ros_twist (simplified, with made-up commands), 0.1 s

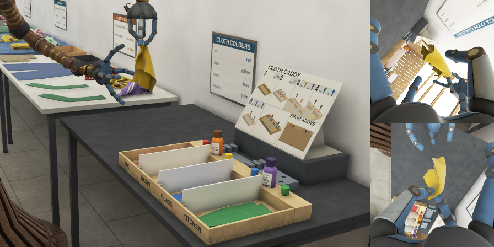R 655 -97 1214, 0 0 -100, 89 -45 0, 1, tips 0 -4 176, 141 0 160, 1 16 178, -139 0 161. L 623 29 1041, 55 -83 0, 83 55 0, 94, tips 0 57 179, 140 0 161, 0 -57 179, -139 0 161. Base. Camera -271 -2202 1521, 46 84 -29, 88 -48 3

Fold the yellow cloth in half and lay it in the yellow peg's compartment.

right_twist: {linear: {x: -0.007, y: 0.004, z: 0.002}, angular: {x: -0.01, y: 0.01, z: 0.09}}
right_gripper: {position: 0.000}
right_thumb: {thumb_x: 0.000, thumb_y: 0.000, thumb_z: 0.000}
right_index: {index_x: 0.000, index_y: 0.000, index_z: 0.000}
right_middle: {middle_x: 0.000, middle_y: 0.000, middle_z: 0.000}
right_ring: {ring_x: 0.000, ring_y: 0.000, ring_z: 0.000}
left_twist: {linear: {x: 0.002, y: -0.014, z: 0.000}, angular: {x: 0.00, y: 0.00, z: 0.00}}
left_gripper: {position: 0.095}
left_thumb: {thumb_x: 0.000, thumb_y: 0.000, thumb_z: 0.000}
left_index: {index_x: 0.000, index_y: 0.000, index_z: 0.000}
left_middle: {middle_x: 0.000, middle_y: 0.000, middle_z: 0.000}
left_ring: {ring_x: 0.000, ring_y: 0.000, ring_z: 0.000}
cmd_vel: {linear: {x: 0.000, y: 0.000}, angular: {z: 0.00}}
